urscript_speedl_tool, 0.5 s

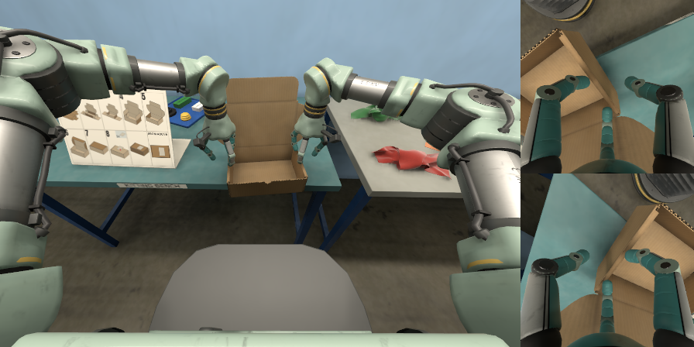R 152 396 462, -1 100 0, -100 -1 -9, 59, tips 0 -38 147, 33 19 147, -32 19 147. L -120 387 438, 0 100 0, -100 0 -9, 59, tips 0 37 147, 33 -18 147, -33 -19 147. Base. Head 0 47. Camera 491, 0 73 68, 100 0 0

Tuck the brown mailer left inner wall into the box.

speedl(in_tool([0.001, 0.000, -0.001, 0.00, 0.00, 0.00]), a=5) # right
rq_move(135) # right
set_thumb([0.000, 0.000, 0.000]) # right
set_index([0.000, 0.000, 0.000]) # right
set_middle([0.000, 0.000, 0.000]) # right
speedl(in_tool([0.001, -0.001, 0.036, 0.00, 0.00, 0.00]), a=5) # left
rq_move(149) # left
set_thumb([0.000, 0.000, 0.000]) # left
set_index([0.000, 0.000, 0.000]) # left
set_middle([0.000, 0.000, 0.000]) # left
set_base([0.000, 0.000, 0.000])
set_head([0.00, 0.00])
